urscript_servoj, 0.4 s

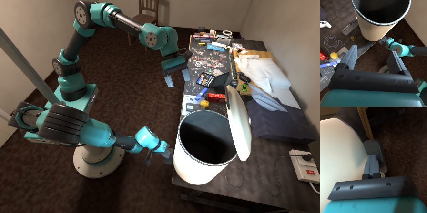R joints 11 50 110 -143 31 48, 726 -275 49, 61 -17 -77, -74 21 -64, 0. L joints -29 45 62 4 48 146, 757 -83 430, 36 -54 -76, -84 -54 -1, 78. Camera 711 -596 892, -5 62 -79, 100 7 0
servoj([0.1857, 0.8722, 1.9165, -2.5001, 0.5351, 0.8308]) # right
rq_move(255) # right
servoj([-0.5018, 0.7879, 1.0745, 0.0625, 0.8330, 2.5431]) # left
rq_move(44) # left

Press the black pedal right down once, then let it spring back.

servoj([0.1696, 0.7932, 2.0062, -2.4708, 0.5390, 0.8177]) # right
rq_move(146) # right
servoj([-0.4842, 0.7494, 1.1198, 0.0738, 0.8382, 2.5137]) # left
